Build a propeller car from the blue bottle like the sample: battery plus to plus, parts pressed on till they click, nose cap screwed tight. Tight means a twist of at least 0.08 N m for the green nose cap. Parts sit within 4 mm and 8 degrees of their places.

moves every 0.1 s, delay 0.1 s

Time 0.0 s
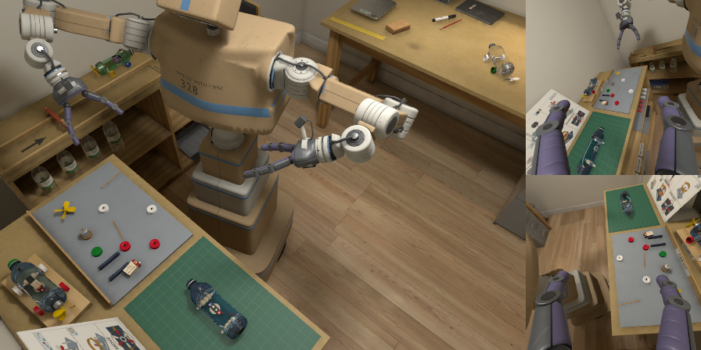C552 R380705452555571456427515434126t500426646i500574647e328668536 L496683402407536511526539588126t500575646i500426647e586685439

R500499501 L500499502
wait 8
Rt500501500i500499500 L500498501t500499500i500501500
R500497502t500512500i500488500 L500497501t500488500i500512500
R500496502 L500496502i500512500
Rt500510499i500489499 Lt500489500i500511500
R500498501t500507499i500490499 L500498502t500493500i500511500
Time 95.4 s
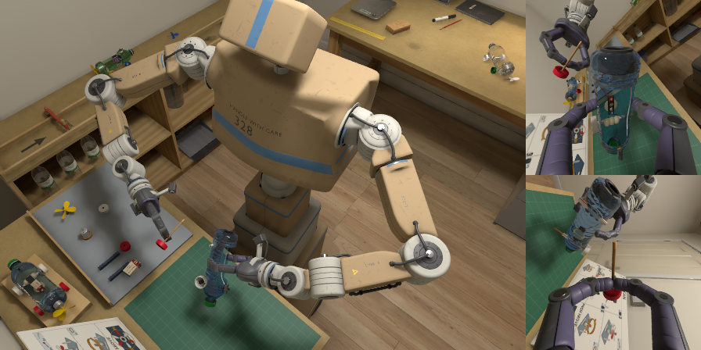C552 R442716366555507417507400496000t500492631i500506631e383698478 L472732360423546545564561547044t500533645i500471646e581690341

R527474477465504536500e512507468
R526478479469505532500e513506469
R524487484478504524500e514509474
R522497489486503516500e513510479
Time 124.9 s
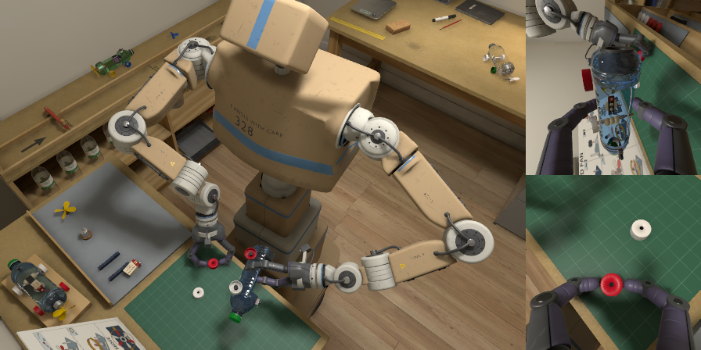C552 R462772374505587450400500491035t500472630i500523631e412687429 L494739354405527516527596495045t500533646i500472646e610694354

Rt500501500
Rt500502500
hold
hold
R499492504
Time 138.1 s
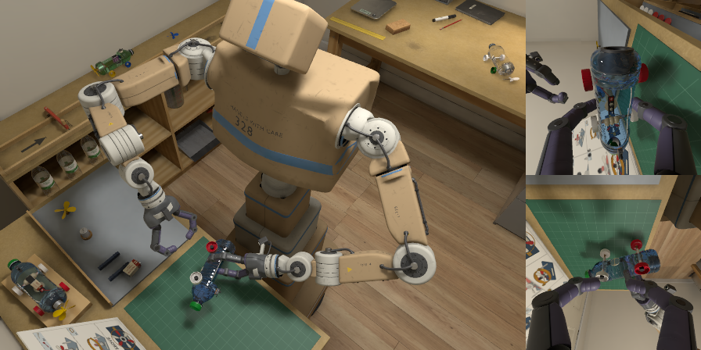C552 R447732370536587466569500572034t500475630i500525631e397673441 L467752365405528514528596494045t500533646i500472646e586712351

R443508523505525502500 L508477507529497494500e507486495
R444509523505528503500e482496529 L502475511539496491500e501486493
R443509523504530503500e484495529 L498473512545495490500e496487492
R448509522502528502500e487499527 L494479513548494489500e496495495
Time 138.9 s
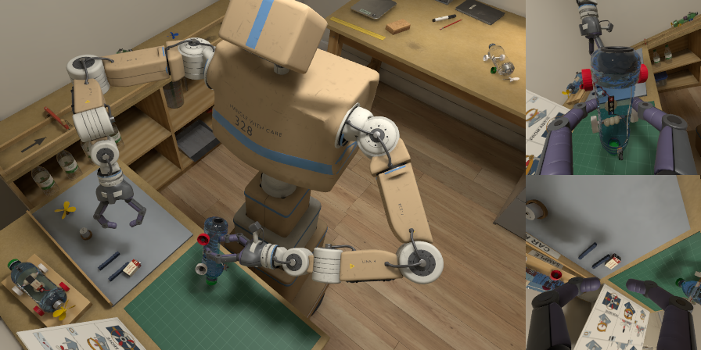C552 R403740388504591460600500510034t500474630i500525631e383672466 L467738373410527533542543580045t500533646i500472646e586706348

R460517517497522502500 L490503510532497493500
R461517517497522501500 L495505507519498495500
R461516516497521501500 L498506503509499498500
R462516515496520501500 L501506501
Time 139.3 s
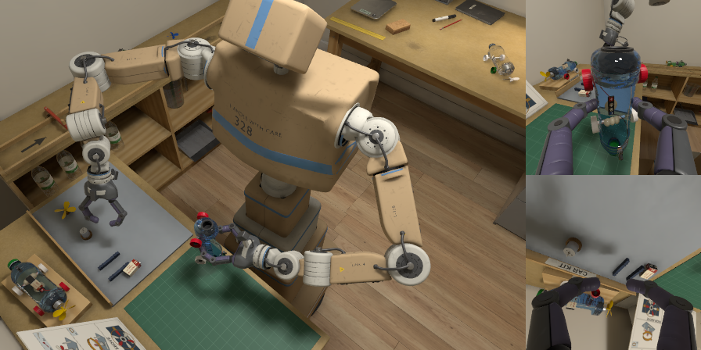C552 R383748396488590458597501474034t500474630i500525631e380677476 L463739378411521540540497592045t500533646i500472646e581711349

R466515514496519502500 L501504500500500500500
R470513513496517501500 L501502501
R475510511496513501500
R486505507497508501500
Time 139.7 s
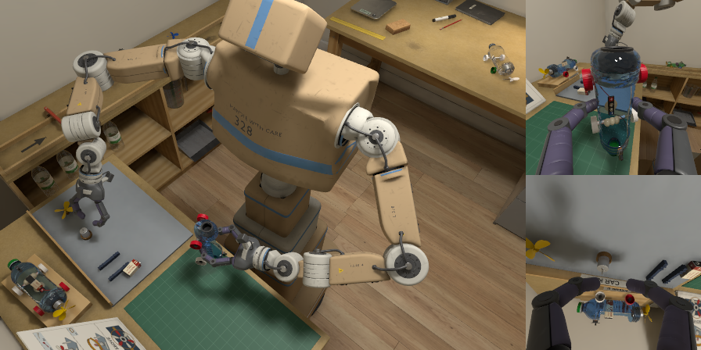C552 R369755401476588458587500451034t500474630i500525631e379681483 L463741378411521540540496592045t500533646i500472646e581712350

R495501503
hold
hold
hold
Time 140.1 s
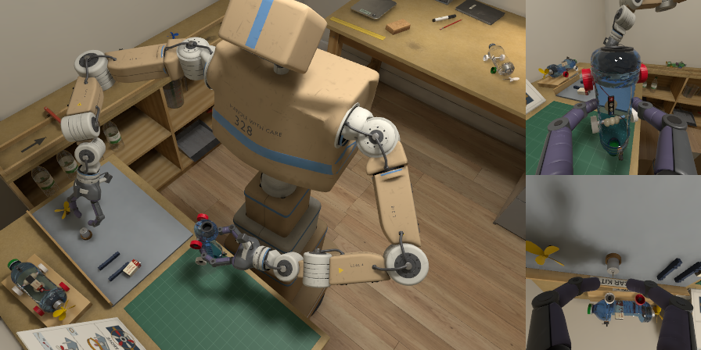C552 R366756402474587458585500447034t500474630i500525631e379682485 L463741378411521540540496592045t500533646i500472646e581712350

hold
hold
hold
R502498500
R503498499
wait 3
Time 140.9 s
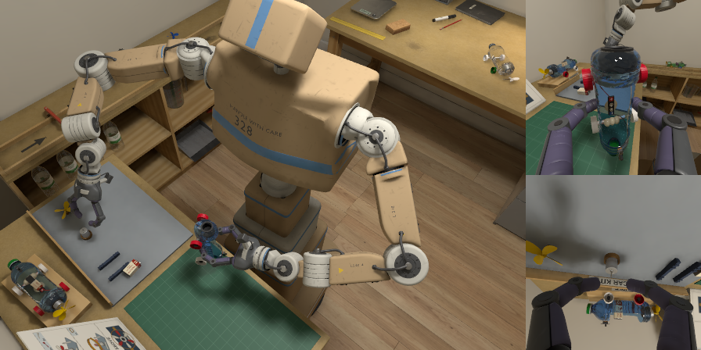C552 R367756402474587457585500447034t500474630i500525631e379682484 L463741378411521540540496592045t500533646i500472646e581712350

R500503499
R498508497
R497513495
R496515495
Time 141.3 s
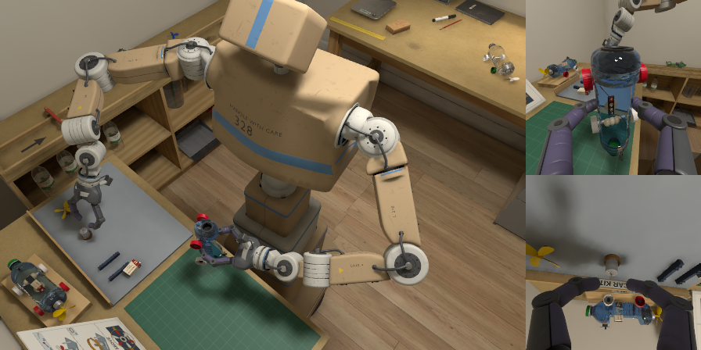C552 R366758401474587458585500447034t500474630i500525631e379683484 L463741378411521540540496592045t500533646i500472646e581712350

R497515494
R497513494
R498509495
R499506497
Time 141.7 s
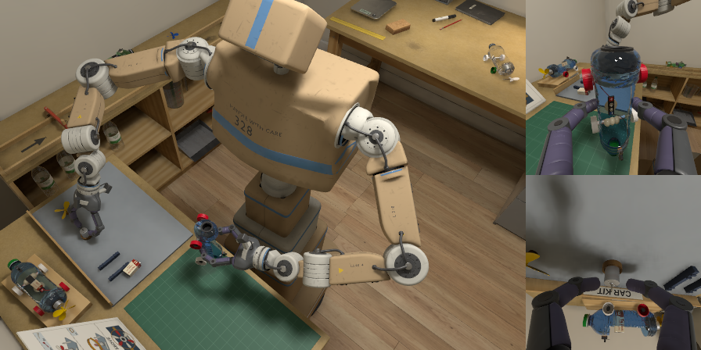C552 R364765398474587458585500447034t500474630i500525631e380686481 L463741378411521540540496592045t500533646i500472646e581712350

R500503499
hold
R501498501
hold
hold
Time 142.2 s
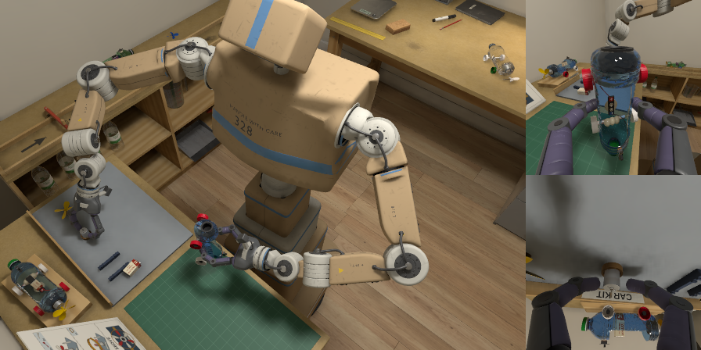C552 R364766398474587458585500447034t500474630i500525631e380687480 L463741378411521540540496592045t500533646i500472646e581712350

hold
Rt500506500i500495500
hold
Ri500495500
Rt500502500i500495500
Rt500502500i500495500
